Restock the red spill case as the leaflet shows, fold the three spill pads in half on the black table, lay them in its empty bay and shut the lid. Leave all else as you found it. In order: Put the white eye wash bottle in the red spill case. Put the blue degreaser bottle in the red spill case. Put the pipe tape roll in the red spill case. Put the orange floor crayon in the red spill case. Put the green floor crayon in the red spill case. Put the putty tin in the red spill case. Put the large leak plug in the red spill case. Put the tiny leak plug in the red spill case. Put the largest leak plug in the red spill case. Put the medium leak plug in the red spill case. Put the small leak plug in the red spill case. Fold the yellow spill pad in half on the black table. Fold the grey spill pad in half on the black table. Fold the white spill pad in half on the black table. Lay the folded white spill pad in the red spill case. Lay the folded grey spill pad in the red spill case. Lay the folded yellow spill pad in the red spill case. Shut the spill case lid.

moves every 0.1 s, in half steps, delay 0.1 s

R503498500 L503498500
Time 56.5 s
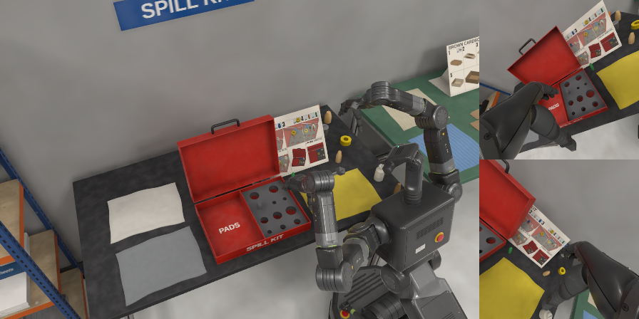C546 R598767560500600500451500587096t515488623i521606624m504606625r487607622l472604602e676760553 L541788480500600500549500413096t515512623i521394624m504394625r487393622l472396602e559791401

E491502
E467506
E433511
E399517
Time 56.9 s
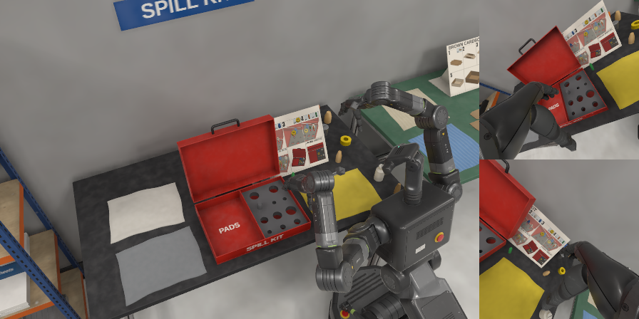C546 R598767560500600500451500587096t515488623i521606624m504606625r487607622l472604602e676760553 L541788480500600500549500413096t515512623i521394624m504394625r487393622l472396602e559791401

E376521
E367523
E376521
E401517
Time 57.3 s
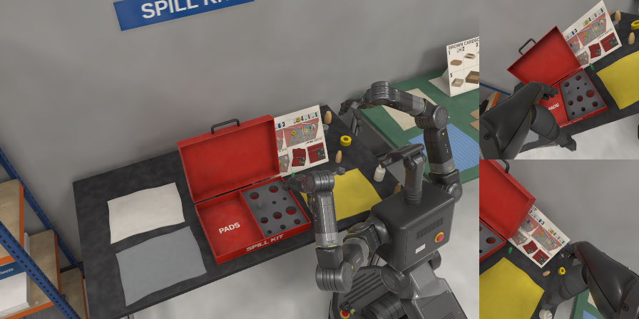C546 R598767560500600500451500587096t515488623i521606624m504606625r487607622l472604602e676760553 L541788480500600500549500413096t515512623i521394624m504394625r487393622l472396602e559791401

E437511
hold
hold
hold
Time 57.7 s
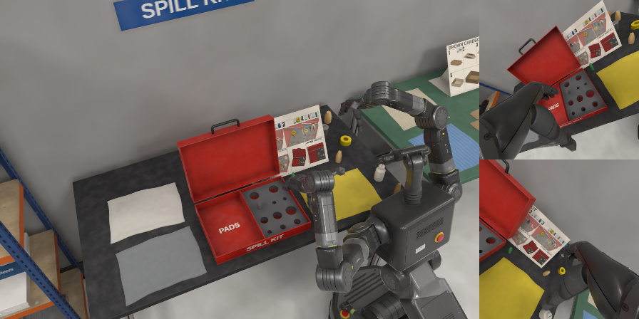C546 R598767560500600500451500587096t515488623i521606624m504606625r487607622l472604602e676760553 L541788480500600500549500413096t515512623i521394624m504394625r487393622l472396602e559791401

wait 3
E501499
E513498
E537496
E569494
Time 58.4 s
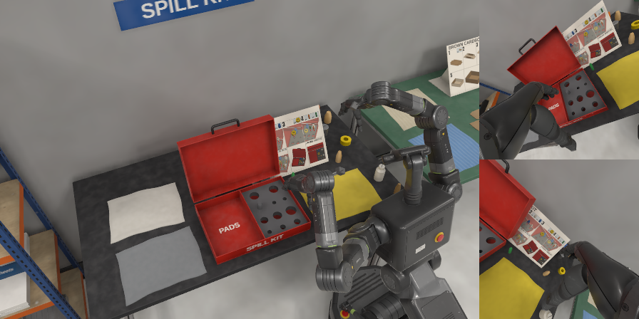C546 R598767560500600500451500587096t515488623i521606624m504606625r487607622l472604602e676760553 L541788480500600500549500413096t515512623i521394624m504394625r487393622l472396602e559791401

E601491
E628489
E647487
E656486
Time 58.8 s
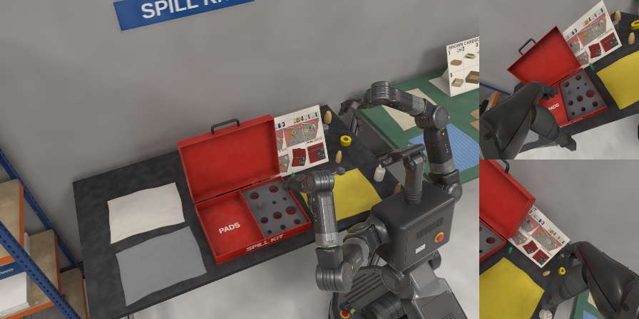C546 R598767560500600500451500587096t515488623i521606624m504606625r487607622l472604602e676760553 L541788480500600500549500413096t515512623i521394624m504394625r487393622l472396602e559791401

E656486
E644487
E622489
E592491
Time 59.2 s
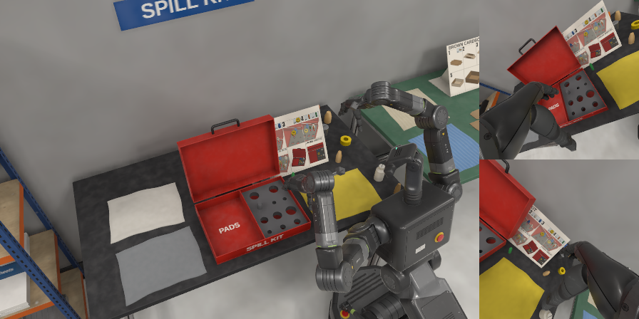C546 R598767560500600500451500587096t515488623i521606624m504606625r487607622l472604602e676760553 L541788480500600500549500413096t515512623i521394624m504394625r487393622l472396602e559791401

E556495
hold
hold
hold
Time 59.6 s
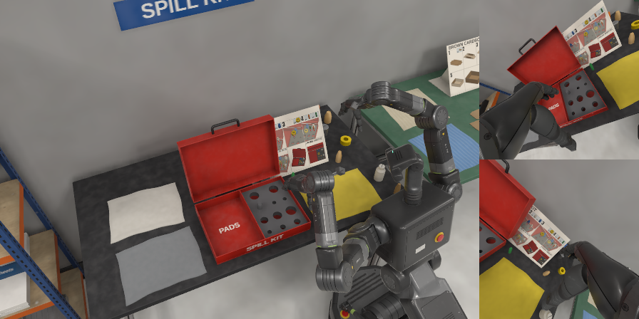C546 R598767560500600500451500587096t515488623i521606624m504606625r487607622l472604602e676760553 L541788480500600500549500413096t515512623i521394624m504394625r487393622l472396602e559791401

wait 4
R502500502
L502500502
R502502502e504490503 Le495496495
Re509484505 Le495492491
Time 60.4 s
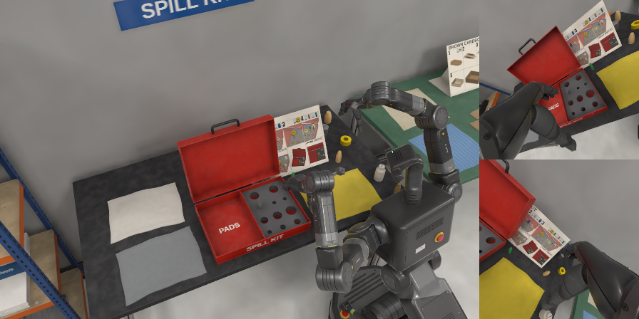C546 R598767560500600500451500587096t515488623i521606624m504606625r487607622l472604602e676760553 L541789480500600500549500413096t515512623i521394624m504394625r487393622l472396602e558791401

Re511478507 Le492488487
Re509480509 Le490490487
Re511476507 Le490488487
Re511474507 L500500502e490486485
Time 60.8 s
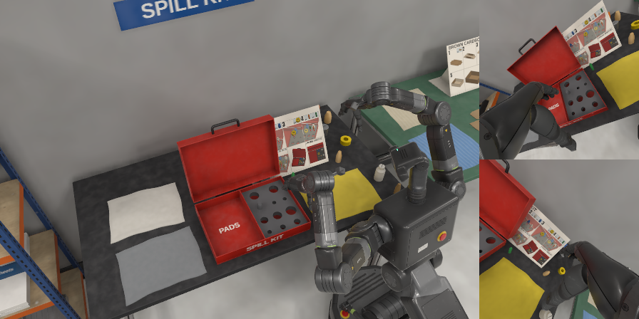C546 R598767560500600500451500587096t515488623i521606624m504606625r487607622l472604602e679755554 L541788480500600500549500413096t515512623i521394624m504394625r487393622l472396602e557788399

Re513470507 Le490484485
Re513468507 Le490484483
Re513466507 Le490482483
Re513464507 Le490482483
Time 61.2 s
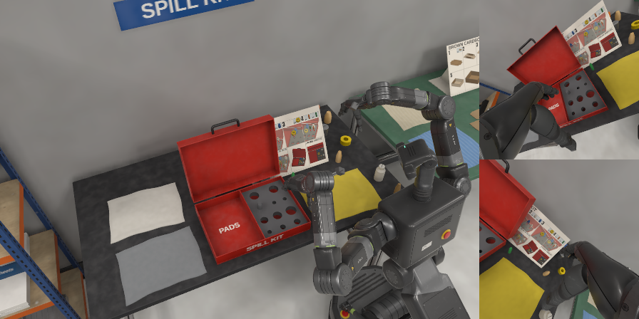C546 R598767560500600500451500587096t515488623i521606624m504606625r487607622l472604602e682749556 L540788480500600500549500413096t515512623i521394624m504394625r487393622l472396602e556785396

Re513462505 Le490480483
Re513462505 Le492480483
Re511464505 Le496478484
Re509466505 Le498478484
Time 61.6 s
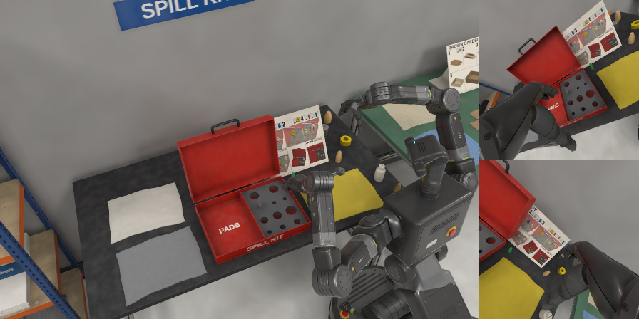C546 R598767560500600500451500587096t515488623i521606624m504606625r487607622l472604602e684742557 L540788480500600500549500413096t515512623i521394624m504394625r487393622l472396602e554781392

Re507466505 Le500476484
Re506464503 L502498502e504472481
Re506464503 Le508466481
R502500502e506464503 Le512464480
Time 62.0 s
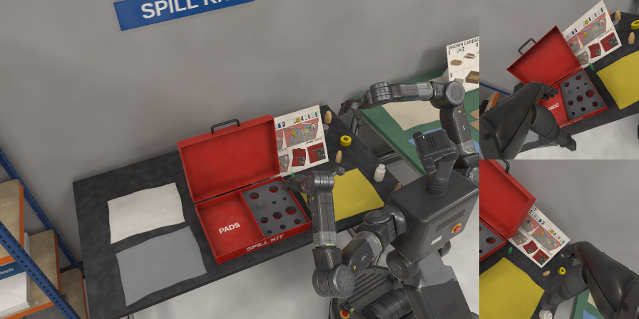C546 R598767560500600500451500587096t515488623i521606624m504606625r487607622l472604602e686735558 L541788480501600500549500413096t515512623i521394624m504394625r487393622l472396602e555775389

Re504464503 Le512462480
R502498502e504464503 Le514460480
Re502466504 Le514458480
Re502466504 Le514456482
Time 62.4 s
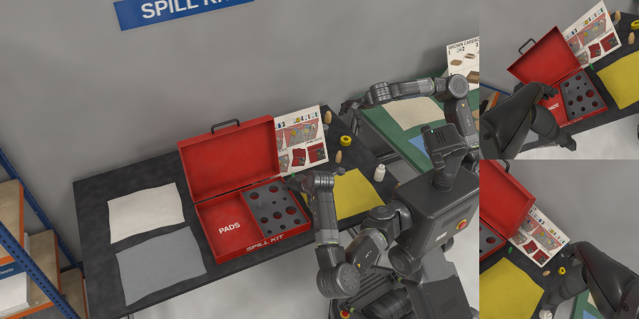C546 R598767559500600500451500587096t515488623i521606624m504606625r487607622l472604602e687729559 L541789480500600500549500413096t515512623i521394624m504394625r487393622l472396602e557768386

Re500468504 L502496502e512460484
R502498502e500474502 Le509466489
Re498480502 Le507474491
Re498484502 Le505478493
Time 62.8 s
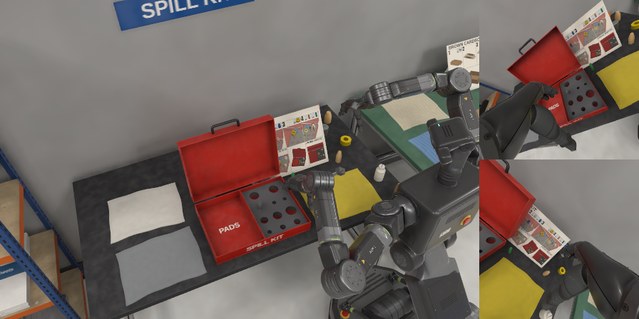C546 R598767559500600500451500587096t515488623i521606624m504606625r487607622l472604602e688724559 L541788480500600500549500413096t515512623i521394624m504394625r487393622l472396602e559761384

hold
Re498490500 L500496502e503486496
R502498502
hold
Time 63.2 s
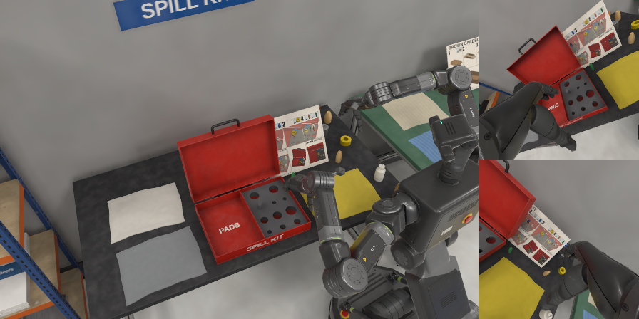C546 R598767559500600500451500587096t515488623i521606624m504606625r487607622l472604602e688722560 L541788480500600500549500413096t515512623i521394624m504394625r487393622l472396602e559758383

hold
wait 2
E495502
E475511
E443525
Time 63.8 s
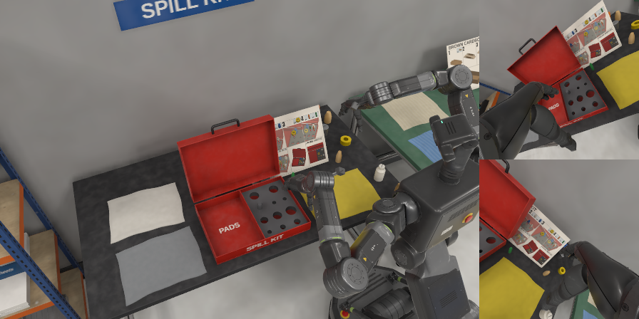C546 R598767559500600500451500587096t515488623i521606624m504606625r487607622l472604602e688722560 L541788480500600500549500413096t515512623i521394624m504394625r487393622l472396602e559758383

E408541
E382552
E372557
E380553
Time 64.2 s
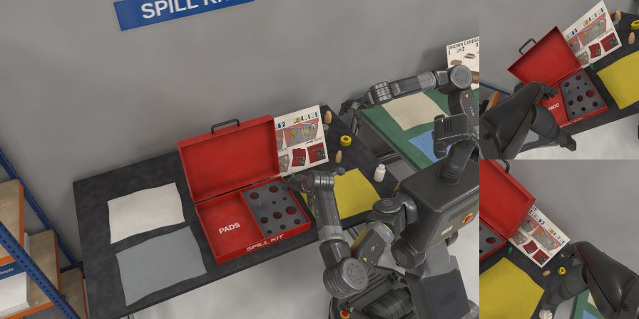C546 R598767559500600500451500587096t515488623i521606624m504606625r487607622l472604602e688722560 L541788480500600500549500413096t515512623i521394624m504394625r487393622l472396602e559758383

E406542
E443525
hold
hold
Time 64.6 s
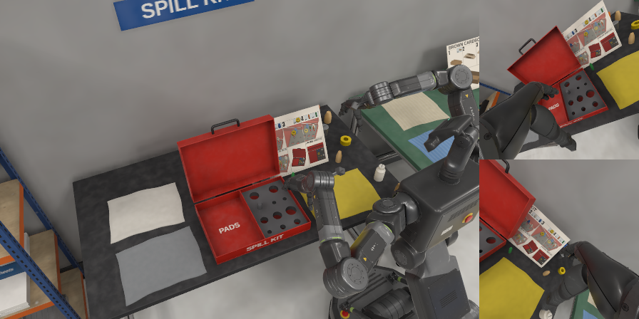C546 R598767559500600500451500587096t515488623i521606624m504606625r487607622l472604602e688722560 L541788480500600500549500413096t515512623i521394624m504394625r487393622l472396602e559758383

hold
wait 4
Rr500498500
Ri501500500m501500500r500475500l501490505
Ri502500500m502500500r501445484l504460505
